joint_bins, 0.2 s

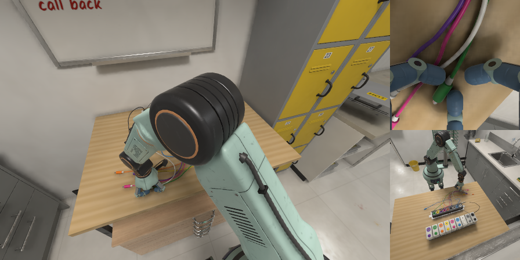R joints -35 31 108 -7 36 -135, 377 274 5, -1 0 -100, -100 9 1, 23, tips 0 -20 133, 17 10 133, -17 10 133. Torso joints 291. Base. Camera 49 184 647, 68 -23 -70, -32 -95 0

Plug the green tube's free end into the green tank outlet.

128 130 128 128 126 128 29 128 132 128 124 126 128 133 125 128 128 128 128 128
